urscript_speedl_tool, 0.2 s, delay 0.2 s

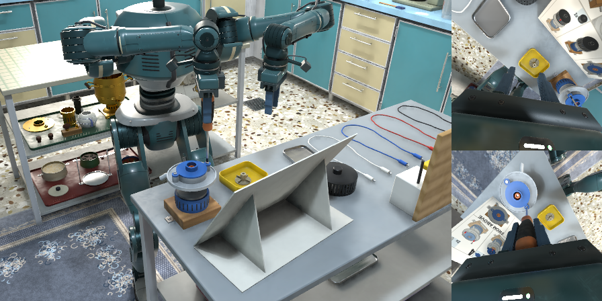R -39 527 1054, 0 100 -1, -15 1 99, 29. L 148 570 1206, -1 100 -1, -38 -1 -93, 47. Base. Camera 822, 1 51 86, 100 -2 0

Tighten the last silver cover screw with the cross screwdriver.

speedl(in_tool([-0.004, 0.008, 0.000, -0.01, 0.01, 2.17]), a=5) # right
rq_move(255) # right
speedl(in_tool([0.000, 0.000, 0.000, 0.00, 0.00, 0.00]), a=5) # left
rq_move(145) # left
set_base([0.000, 0.000, 0.00])
